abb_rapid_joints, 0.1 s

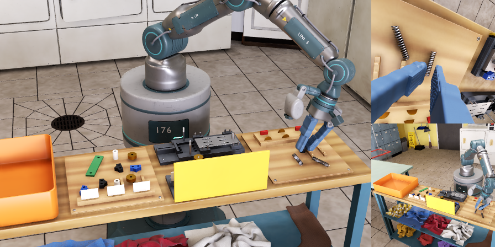R joints -43 49 73 -18 71 -138, 538 370 855, 5 -36 -93, 14 -92 36, 13. Torso joints 93. Base. Camera 1927 -116 1725, -87 9 -48, 10 99 0
MoveAbsJ [-42.8,49.1,72.9,-18.3,71.1,-137.7], vmax, fine, tool0;
g_MoveTo 12.7;
Set_torso [92.7];
Set_base [0.0,0.0,0.0];

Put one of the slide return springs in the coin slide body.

MoveAbsJ [-42.2,49.4,74.3,-18.6,69.3,-137.5], vmax, fine, tool0;
Set_base [-0.1,0.2,0.0];
